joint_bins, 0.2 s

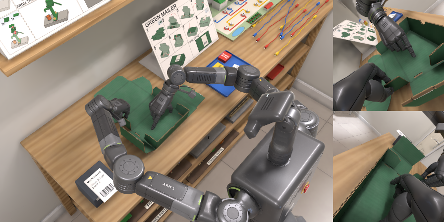R joints 84 24 -71 78 98 -71 -43, 546 -18 832, 1 -1 -100, -2 100 -1, 73, tips 16 -13 121, 15 106 123, 6 43 74, -9 40 66, -21 39 60. L joints 103 23 -100 49 131 -67 -69, 652 113 865, 6 0 -100, -8 100 0, 0, tips 15 -41 124, 20 -53 125, 6 -44 63, -10 -42 57, -22 -41 51. Torso joints 185. Base. Camera -11 593 2018, 39 -45 -81, -74 -67 2

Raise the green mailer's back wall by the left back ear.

128 128 128 128 128 128 128 155 128 128 128 128 128 128 128 128 128 128 128 128 128 128 128 129 127 128 126 129 122 130 1 129 128 128 128 128 128 128 127 127 128 127 127 128 127 128 128 128 128 128
